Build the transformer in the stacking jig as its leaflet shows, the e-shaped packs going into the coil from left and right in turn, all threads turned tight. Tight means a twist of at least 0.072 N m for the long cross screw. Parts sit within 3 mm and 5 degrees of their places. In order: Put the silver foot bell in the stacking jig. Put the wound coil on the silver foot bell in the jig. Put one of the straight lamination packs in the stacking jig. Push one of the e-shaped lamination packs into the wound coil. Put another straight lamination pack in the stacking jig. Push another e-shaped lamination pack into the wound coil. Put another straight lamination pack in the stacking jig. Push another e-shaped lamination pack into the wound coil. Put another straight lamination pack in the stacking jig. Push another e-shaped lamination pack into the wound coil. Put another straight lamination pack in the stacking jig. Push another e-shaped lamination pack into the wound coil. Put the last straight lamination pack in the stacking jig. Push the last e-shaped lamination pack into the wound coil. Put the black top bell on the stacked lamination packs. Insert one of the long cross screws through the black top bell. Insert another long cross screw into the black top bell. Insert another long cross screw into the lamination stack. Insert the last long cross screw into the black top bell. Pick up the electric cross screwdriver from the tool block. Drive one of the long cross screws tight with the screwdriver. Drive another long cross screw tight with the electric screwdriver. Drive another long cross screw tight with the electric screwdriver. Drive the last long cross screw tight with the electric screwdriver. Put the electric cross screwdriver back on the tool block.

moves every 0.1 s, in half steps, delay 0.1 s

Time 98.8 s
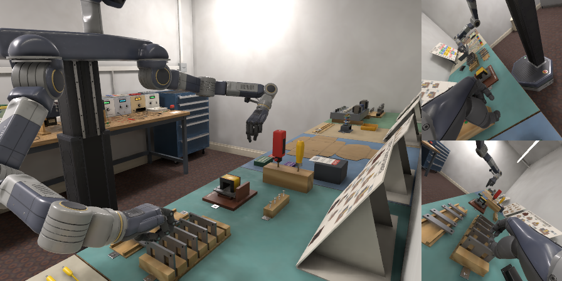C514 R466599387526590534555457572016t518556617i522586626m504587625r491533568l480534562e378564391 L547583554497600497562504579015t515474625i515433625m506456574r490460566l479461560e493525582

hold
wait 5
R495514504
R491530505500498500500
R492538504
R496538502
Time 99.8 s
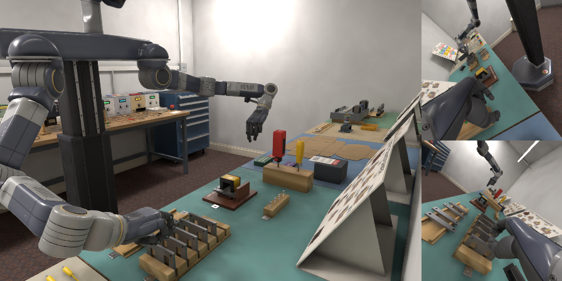C514 R465603388526591533555458572016t518556617i522586626m504587625r491533568l480534562e378565392 L547583554497600497562504579015t515474625i515433625m506456574r490460566l479461560e493525582

R497534500
R497526500
R497514500t501500499
hold
hold
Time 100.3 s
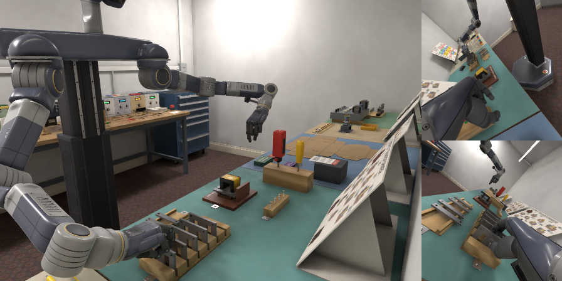C514 R465610388526591534555458572016t518556617i522586626m504587625r491533568l480534562e380567393 L547583554497600497562504579015t515474625i515433625m506456574r490460566l479461560e493525582

Rt501501499
Rt501501500i499494500m500493500
Rt501500500i500489500m500490500
Rt503511493i500489500m500490500
Rt503515490i500490500m500492500
Ri500490500
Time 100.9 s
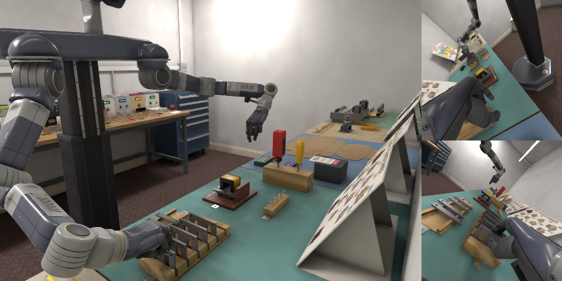C514 R465611388526591534555458572002t521559615i521576626m504577625r491533568l480534562e380567393 L547583554497600497562504579015t515474625i515433625m506456574r490460566l479461560e493525582

Rt501511492i500490499
Ri500489499m499495500
Rm499493499
Rt500511492m499492499
Rm500492498
Ri500491499m501492497
R499500502
hold
R499496502
R499478502e493494492
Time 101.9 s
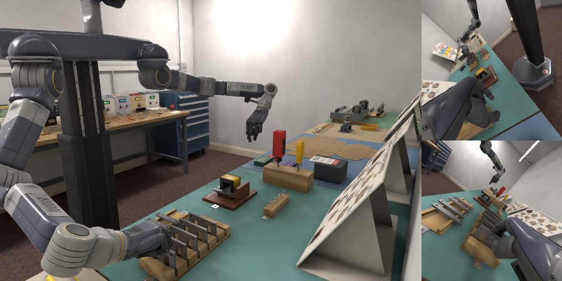C514 R465610388525591534555458572000t520560615i522573627m504572626r491533568l480534562e379567393 L547583554497600497562504579015t515474625i515433625m506456574r490460566l479461560e493525582

R499456502e490490490
R499436502e491488488
R499424502500502500500e490486487
R498408509499508504500e484486488
R501398518499518512500e479488488
